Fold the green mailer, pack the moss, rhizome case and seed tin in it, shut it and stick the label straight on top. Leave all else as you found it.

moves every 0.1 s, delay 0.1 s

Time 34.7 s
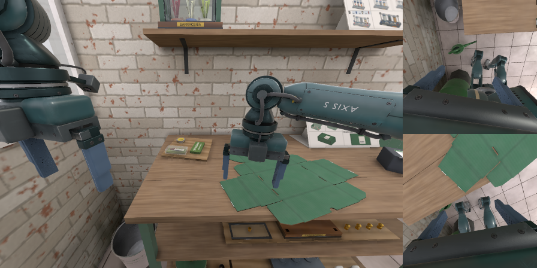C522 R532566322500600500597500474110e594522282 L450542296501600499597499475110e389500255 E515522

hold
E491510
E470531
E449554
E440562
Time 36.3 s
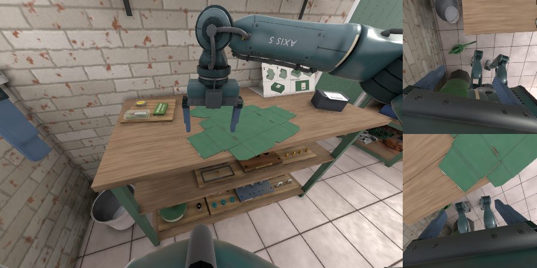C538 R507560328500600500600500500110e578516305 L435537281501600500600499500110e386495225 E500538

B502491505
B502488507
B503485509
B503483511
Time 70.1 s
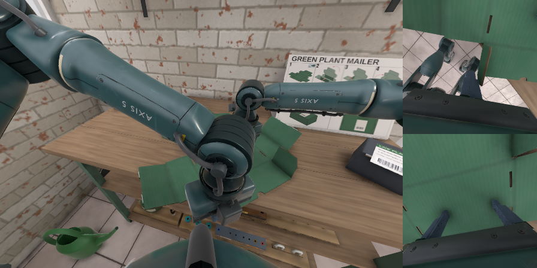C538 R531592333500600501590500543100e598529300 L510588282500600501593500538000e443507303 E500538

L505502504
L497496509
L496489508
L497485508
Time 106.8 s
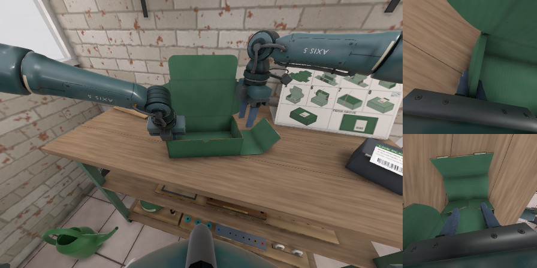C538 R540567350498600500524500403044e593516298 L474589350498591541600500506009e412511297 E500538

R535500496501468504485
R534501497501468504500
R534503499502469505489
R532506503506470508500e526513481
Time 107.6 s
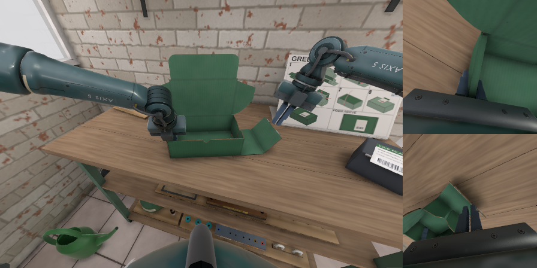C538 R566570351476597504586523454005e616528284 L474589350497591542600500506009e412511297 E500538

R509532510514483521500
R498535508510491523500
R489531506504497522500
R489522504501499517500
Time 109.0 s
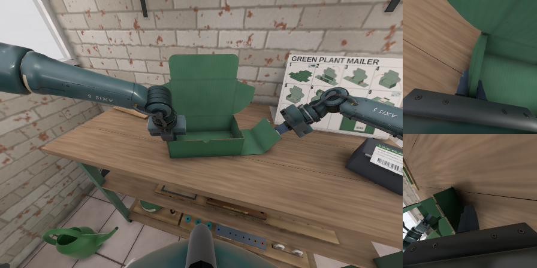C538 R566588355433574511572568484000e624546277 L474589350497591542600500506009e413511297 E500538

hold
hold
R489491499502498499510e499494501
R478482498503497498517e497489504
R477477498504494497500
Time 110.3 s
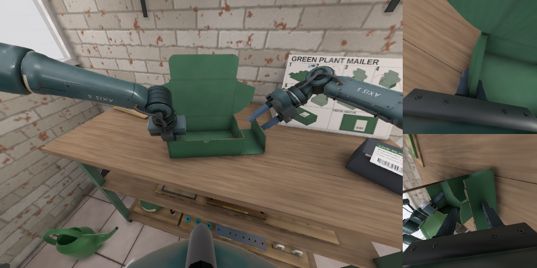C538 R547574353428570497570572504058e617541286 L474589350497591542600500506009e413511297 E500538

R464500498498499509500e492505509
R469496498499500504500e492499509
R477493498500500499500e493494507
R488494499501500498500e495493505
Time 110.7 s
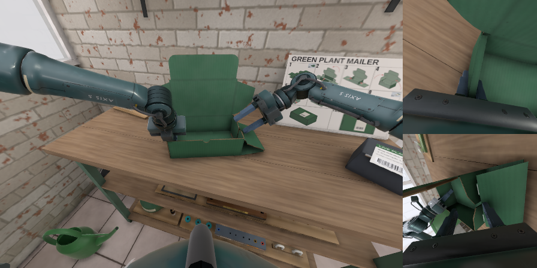C538 R534573352422563495563578504058e614544289 L474590350497591541600500506009e413511297 E500538

hold
hold
hold
hold
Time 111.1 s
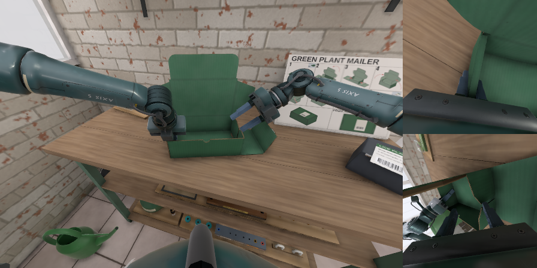C538 R532572352423564495564577504058e613542290 L474589350497591542600500506009e413511297 E500538

hold
hold
R520495502500500491496
R540489503501500483500
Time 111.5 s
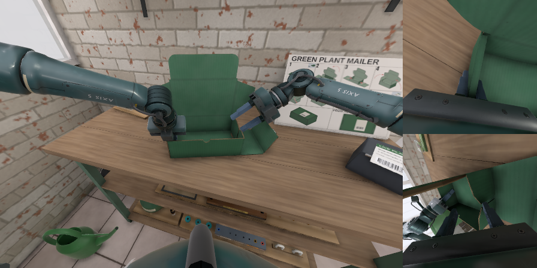C538 R533572352424565495565576504058e613542290 L474589350497591541600500506009e413510297 E500538

R549488504501500479496
R549494503501500478496
R549502504501500476496
R546509503502500476496e499485498
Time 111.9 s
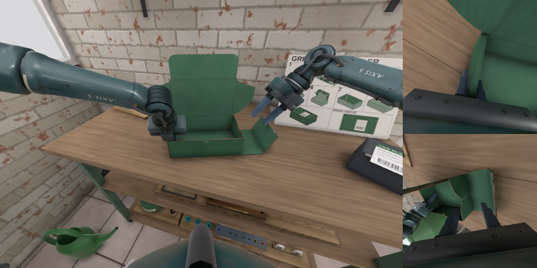C538 R550568353444583496582556505050e614534288 L474589350497591541600500506009e413511297 E500538

R526517502501500484496e500492498
R506523501500500494496
R495526500500500499496
R492523500500500500496
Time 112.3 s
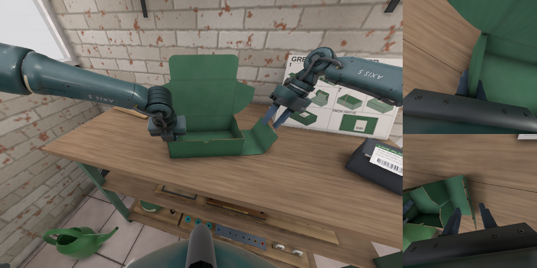C538 R562576354464593498593536506040e614532288 L474590350497591541600500506009e413511297 E500538

R494514500500500500496
R497506500500500500496
R500501500500500500496
R500500500500500500496
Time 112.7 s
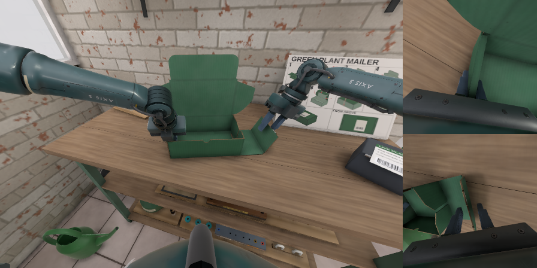C538 R560581353464593498593536505032e614534288 L474590350497591541600500506009e413511297 E500538

R500500501500500500496
R500500501500500500496
R500500500500500500496
R500500500500500500496
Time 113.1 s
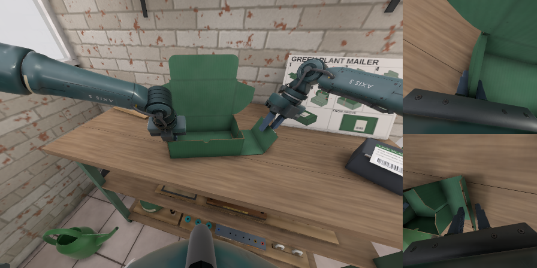C538 R560581353464593498593536505024e614534288 L474590350497591541600500506009e413511297 E500538

R500500500500500500496
R500500501500500500496
R500500501500500500496
R500500500500500500496
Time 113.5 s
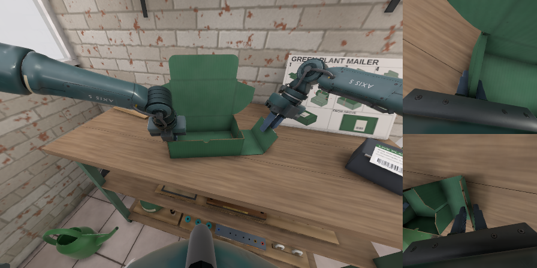C538 R560580353464593498593536505016e614534288 L474590350497591541600500506009e413511297 E500538

R500500500500500500496
R500500500500500500496
hold
R500500501500500500497
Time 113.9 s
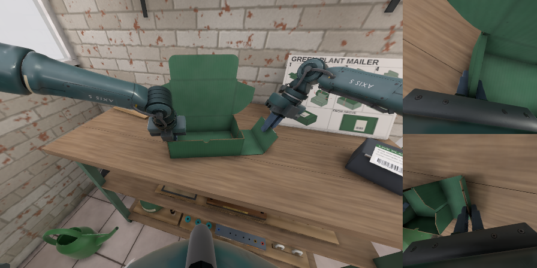C538 R560580353464593498593536506009e614534288 L474590350497591541600500506009e413511297 E500538

hold
R500501500500500500497
hold
hold
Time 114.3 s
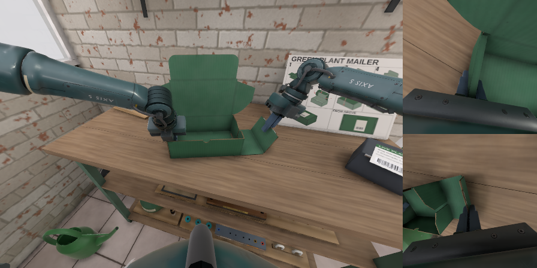C538 R560580353464593498593536505002e614534288 L474590350497591542600500506009e413511297 E500538

R499500501500500500505
hold
hold
hold
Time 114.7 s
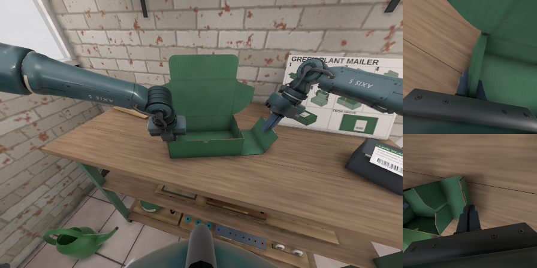C538 R560580353465593498593535506002e614534288 L474590350497591542600500506009e413511297 E500538

R500501500
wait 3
R497490500500500497500
R493480500500500494500
R490475500500500492500
R488477499500500493500
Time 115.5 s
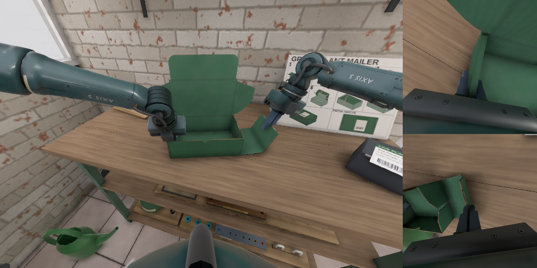C538 R559576353469595498595531506002e612532289 L474590350497591541600500507009e413511297 E500538

R485478499500500494500
R482480499501500494500e484482508
R480482499501500494500
R479484499500500494500
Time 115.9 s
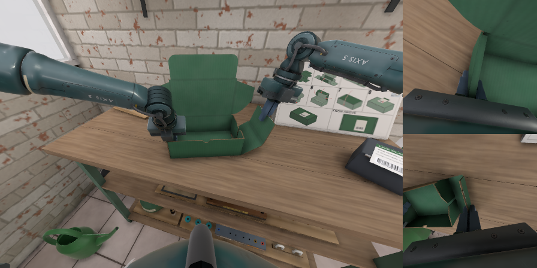C538 R554567353480598499598520506002e606525293 L474589350497591542600500507009e413511297 E500538

R477487499500500494500
R476490499501500493500
R474492499501500494500
R476496499501500494500
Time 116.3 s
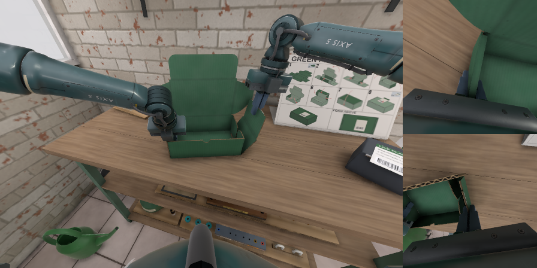C538 R546561353490599499599510506002e598518297 L474589350497591541600500507009e413511297 E500538

R491502500500500494500
R508508501501500493500
R518511502501500493500
R517512502501500493524
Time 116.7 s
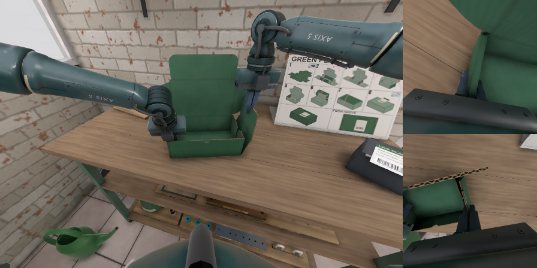C538 R541560352502600500600498506002e592516299 L474589350497591541600500507009e413511297 E500538

R511509501500500496500
hold
hold
R500500501
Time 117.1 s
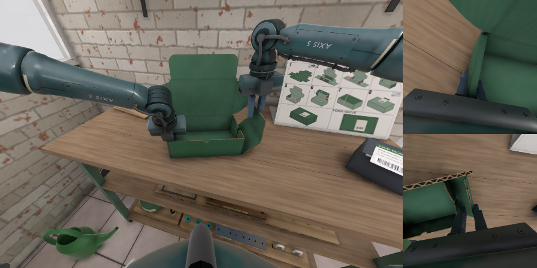C538 R546563352509600500599491506022e593516299 L474589350497591541600500507009e413511297 E500538

hold
R500498501
R501486500
R502474500e495487496
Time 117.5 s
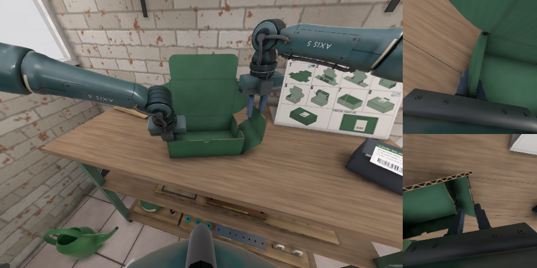C538 R546563353508600500599492506026e593516299 L474589350497591541600500507009e413511297 E500538

R502476501
R502486501
R501494501
R500497500
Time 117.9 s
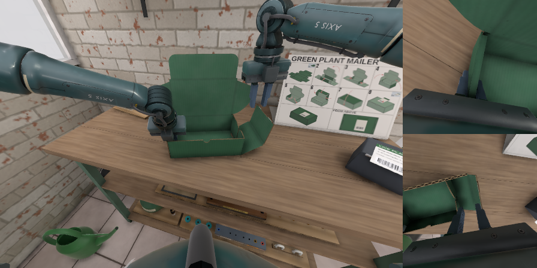C538 R547554353508600500599492506026e591512297 L474589350497591541600500507009e413511297 E500538

hold
hold
hold
R516504502499500510490
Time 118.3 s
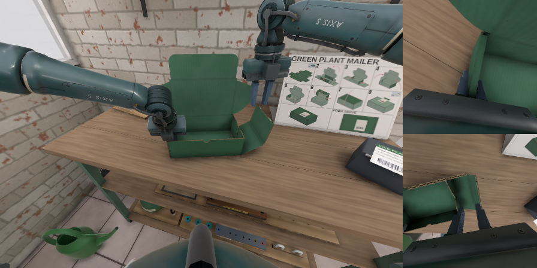C538 R547553353508600500599492506026e591512297 L474589350497591541600500507009e413511297 E500538

R531508503499500521482
R536513502499500526500
R528517501499500525486
R518523502498500525500
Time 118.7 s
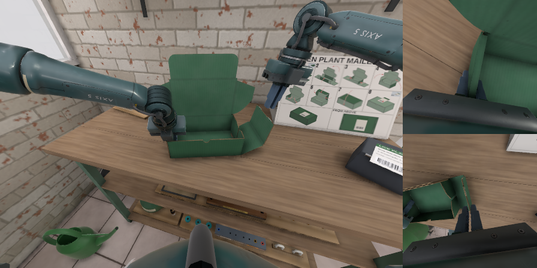C538 R558557353480598499598520506002e604519292 L474589350497591542600500506009e412511297 E500538

R510530502498500524500
R503539501499500518500e518527490
R496542500499500512509e511520493
R485526499499500510500e505513497
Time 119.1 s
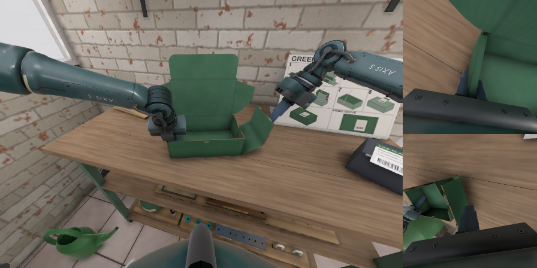C538 R562571354452588497587548505000e615532287 L474589350497591542600500506009e413511297 E500538

R476505498499500509519e500509502
R478493499500500508500e499504502
R484494499500500507520
R488496500499500506500
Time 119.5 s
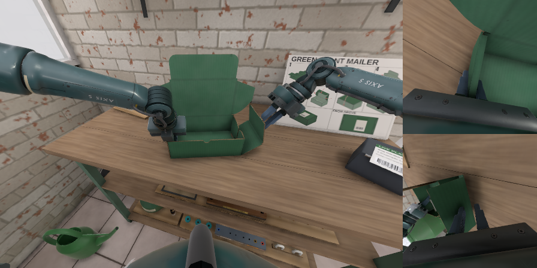C538 R554573353441581497580559505026e616537287 L474589350497591542600500506009e413511297 E500538

R488497500499500507521
R486499500500500508500
R483500499500500510512
R471502498499500513500
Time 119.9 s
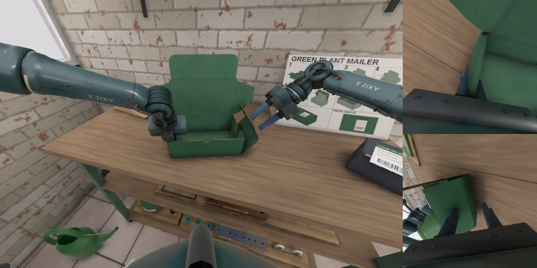C538 R548572353432574496573568505056e616539287 L474589350497591541600500506009e413511297 E500538

R461503498499500515500
R463500498
R473496498500500500500
R485496499
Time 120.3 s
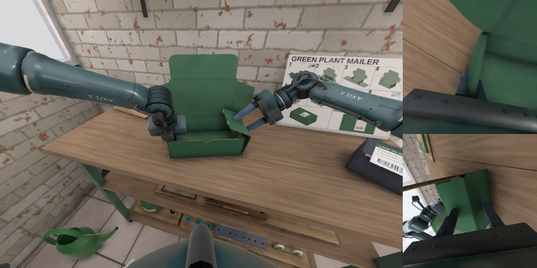C538 R535573352422562496562578504058e614543289 L474589350497591541600500506009e413511297 E500538

hold
hold
hold
R498505501503503490495e498488501
R497511502507506480491e495477502
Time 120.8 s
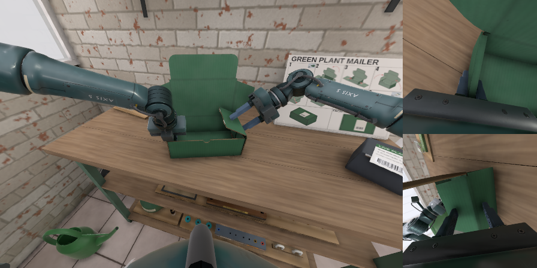C538 R531572352423564496564577504058e613542291 L474589350497591541600500507009e413511297 E500538

R497513503510507476500e493475503
R499516503510506477495e491478504
R500517503512506477500
R500519503513506477494
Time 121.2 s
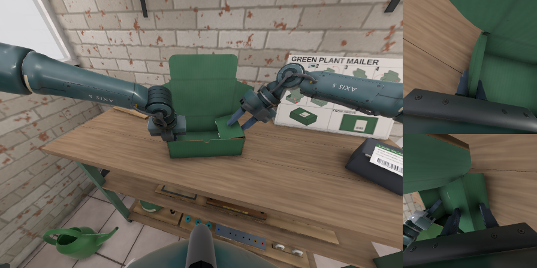C538 R531577353447584511585553505044e610533292 L474590350497591541600500507009e413511297 E500538

R501518504513505478500
R501518504513504478490
R503517504513503477492
R502515503512501479490
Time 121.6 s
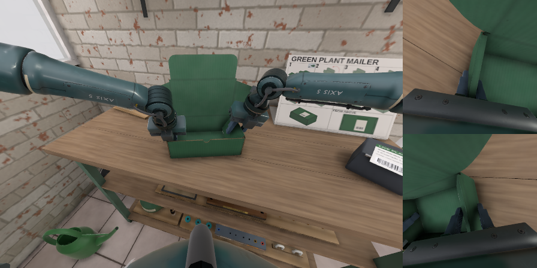C538 R531583354478592531598521506030e604524294 L474590350497591541600500507009e413511297 E500538

R505512503507501486487
R506508502502500495490
R505506501500500500490
R506505501
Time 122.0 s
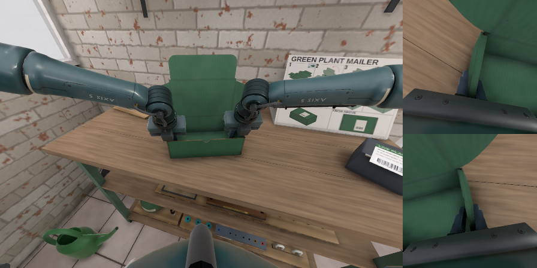C538 R532586355497590543600500506018e599520297 L474590350497591540600500507009e413511298 E500538

R504504501499500500496
hold
hold
hold
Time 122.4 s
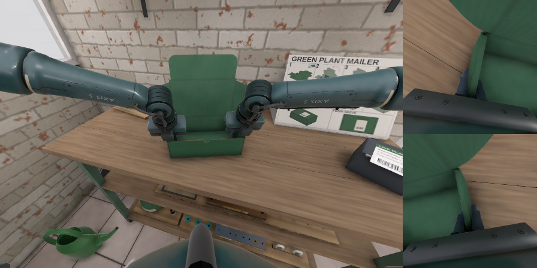C538 R533587355497590543600500507010e600521296 L474590350497591540600500507009e413511298 E500538

hold
R502510501499501500496e498499501
R502517501e498504503
R502524501e499508504
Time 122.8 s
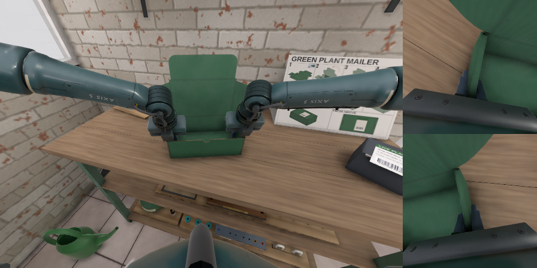C538 R533587355497590543600500506008e599520297 L474590350497591541600500507009e413511298 E500538

R503529501e499512505
R503532500498501500509
R503533500
hold
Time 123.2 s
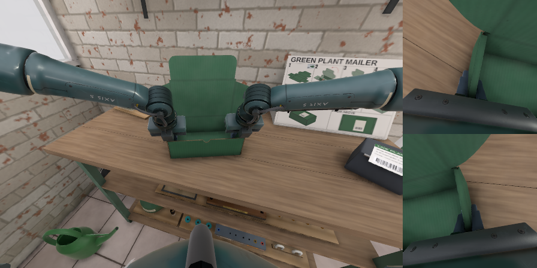C538 R534589356497589545600500507009e600521297 L474590350497591540600500508009e413511298 E500538

hold
hold
hold
R502512503 L502500503
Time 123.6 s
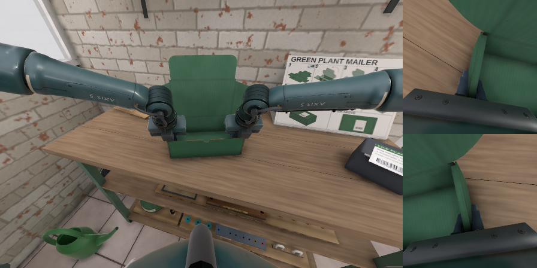C538 R533590355497591542600500506010e599521298 L474590350497591540600500508009e413511298 E500538

R501502502 L501498504503503500500
R495499496501507500500 L495497510503508500500
R486499489501513500500 L487497515502514500500
R481500483501516500500 L482499516500518500500
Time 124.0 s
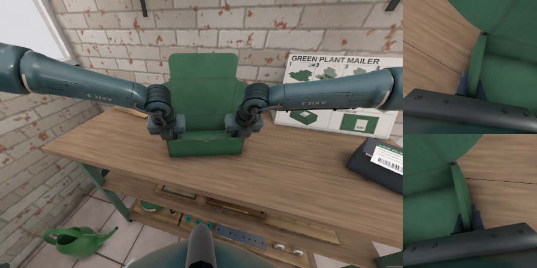C538 R533589353499591542600500503010e598520297 L473589351498591542600500503009e411511297 E500538

R480501482500517500500 L482500516500518500500
R480501482500517500500 L484500516500517501500
R479501482500517500500 L485500516500517501500
R478501482500517499500 L485500515500517501500
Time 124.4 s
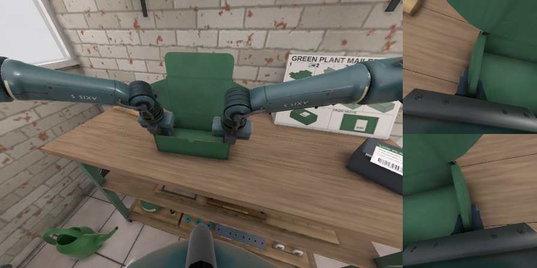C538 R524589346509591541598500479010e588517301 L466588358509590542598500478010e402516294 E500538

R477501483500517499500 L486501514500517501500
R476501483500517499500 L487501515500517501500
R478502484500516500514 L488501513500516501514
R486502490500510500500 L492501508500510501500
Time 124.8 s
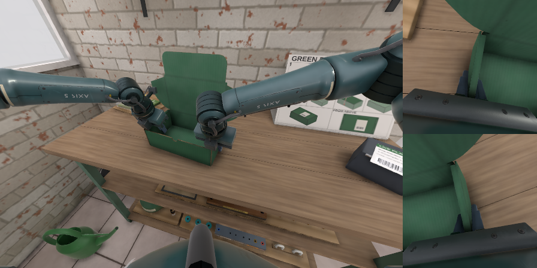C538 R514589339518591538590500456010e574515305 L461588365520590538589500455010e397521293 E500538

R495502496499504500500 L497501503
hold
R501498500 L500497500
R500480500e501487494 L500479500e501489497
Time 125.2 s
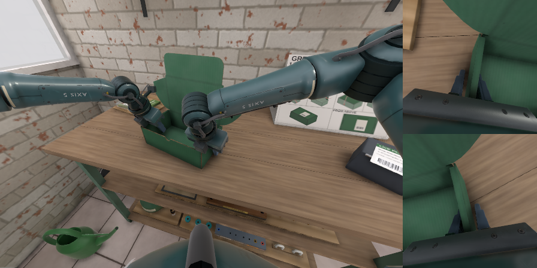C538 R510589336522591536585500447024e569516306 L459588367522590537585500447024e396523293 E500538

R501460500 L500460500e501482493
R504451498500499500500 L499451497500499500500
R510455496498498500500 L496456493499495500509
R523469490495495502500 L490470485497486499500
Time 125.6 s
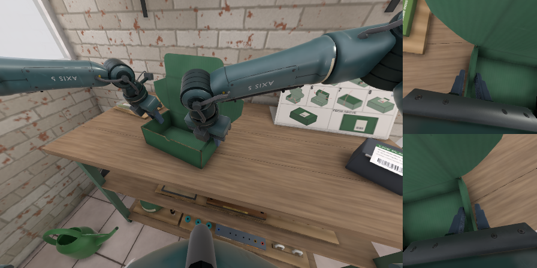C538 R511578336522591536585500447024e571509303 L458577367522590537585501447024e397518290 E500538

R537485484491492503500 L485485476495476499514
R545494481489490504500 L482494471494471499500e493484482
R546496480489490504500 L481496469494471499507
R545496479489491504500 L480497468493471499500
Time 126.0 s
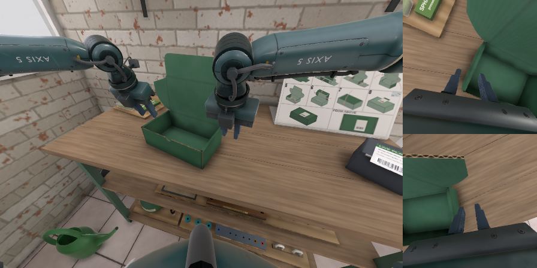C538 R525566330514595527590499457024e589508296 L453566357512592536597497475040e394511284 E500538

R545496479489491504500e547515472 L480498467493470499508
R546496480489490504500e543515469 L481497467494470499500
R546496480489490503500 L481497467494470499507
R546496480489491503500 L481497467493470499500e490502487
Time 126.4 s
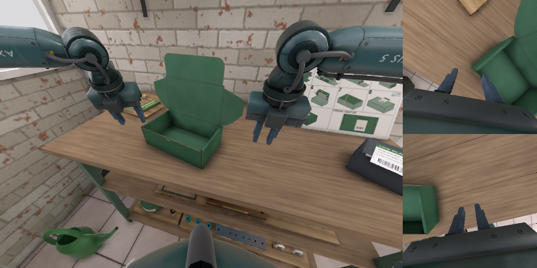C538 R544565321505599514596499471024e610515284 L444565343499595530598495519055e390507276 E500538

R543496481489491503500 L481498467493471499508e489505488
R527497488493494502500 L484497470494474499500
L486497474495477499500
L490499482496484500500
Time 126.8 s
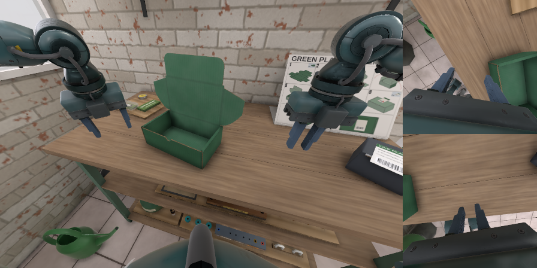C538 R561563314499600500599501483024e622522272 L437563330490598519582497557070e385508270 E500538

L494500490498491500500
L498500495499496500500
R500500500 L499500498499498500500
hold
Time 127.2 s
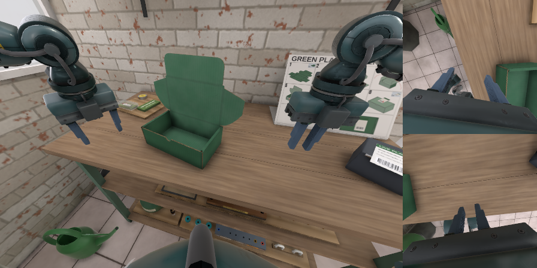C538 R561563313500600500599500483024e622522272 L434563324488598513571499570070e384508267 E500538

hold
L500500500
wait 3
L500500499
L500499499
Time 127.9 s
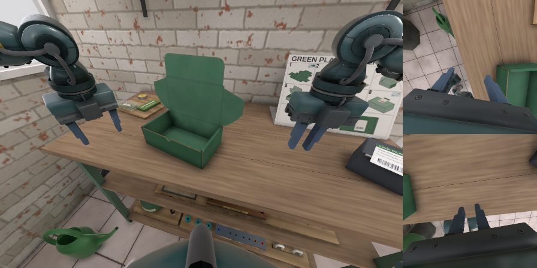C538 R561563313500600500599500483024e622522272 L434563324488598513571500571070e384508267 E500538

L500499499
hold
hold
R500499500 L500499500
R500495500e500495499 L500495500e500494499
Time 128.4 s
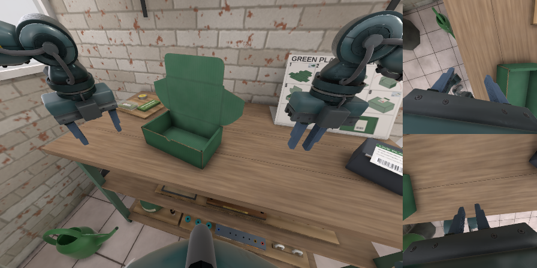C538 R561563313500600500599500483024e622522272 L434563324488598513571500571070e384508267 E500538

R500489500e500488499 L500489500e500487499
R500484500e500483500 L500484500e500482500
R500479500e500480500 L500479500e500480500
R500475500e500478500 L500475500e500478500
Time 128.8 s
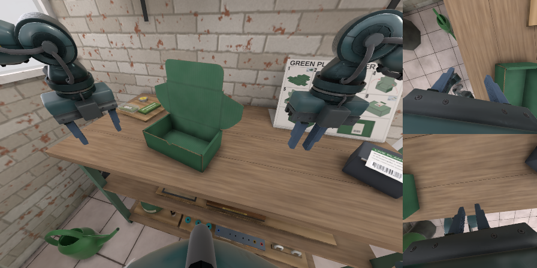C538 R561563313500600500599500483024e622523272 L434562324488598513571500571070e384509267 E500538

R500473500e500477500 L500473500e500477499
R500476500e500478500 L500476500e500478500
R500479500e500479500 L500479500e500479500
R500480500e500479500 L500480500e500479500
